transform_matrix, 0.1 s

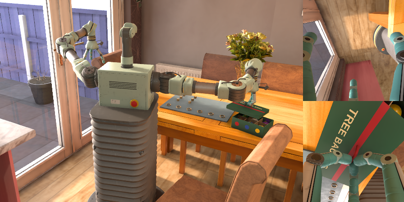R 239 -683 917, 0 1 -100, -86 51 0, 3, tips 0 -12 132, 7 5 131, -6 4 132. L 520 392 1043, 0 0 -100, 0 -100 0, 142, tips 0 82 147, 71 -41 147, -71 -41 147. Base. Camera -1516 -424 1619, 91 17 -38, 19 -98 1
right matrix: -0.507 -0.862 -0.001 0.239 -0.862 0.507 0.006 -0.683 -0.004 0.004 -1.000 0.917; gripper: 0.003; thumb: 0.000 -0.012 0.132; index: 0.007 0.005 0.131; middle: -0.006 0.004 0.132
left matrix: 1.000 0.001 -0.002 0.520 0.001 -1.000 -0.001 0.392 -0.002 0.001 -1.000 1.043; gripper: 0.142; thumb: 0.000 0.082 0.147; index: 0.071 -0.041 0.147; middle: -0.071 -0.041 0.147
base: 0.000 0.000 0.000

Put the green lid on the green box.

right matrix: -0.519 -0.855 -0.001 0.198 -0.855 0.519 0.006 -0.713 -0.004 0.004 -1.000 0.902; gripper: 0.000; thumb: 0.000 -0.009 0.131; index: 0.005 0.003 0.130; middle: -0.003 0.001 0.129
left matrix: 1.000 0.001 -0.002 0.520 0.001 -1.000 -0.001 0.391 -0.002 0.001 -1.000 1.043
